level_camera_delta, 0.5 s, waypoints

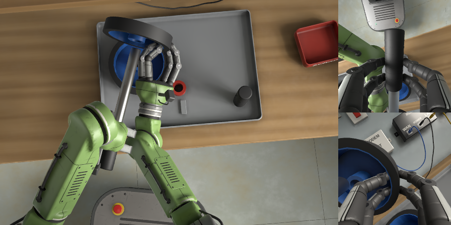R -40 1138 361, 19 -16 97, 83 56 -7, 6, tips 18 -10 145, 18 13 145, -18 13 145, -18 -10 145. L -157 1102 125, 0 100 3, -97 0 26, 28, tips 19 21 146, 18 -24 146, -18 -23 146, -18 22 146. Camera 1284, -2 99 17, 100 2 0

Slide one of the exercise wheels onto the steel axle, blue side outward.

R504484488502498500494t501533477i499454464m499454464r499543466 L500499500500500500485t500463479i500551467m500550467r500452467
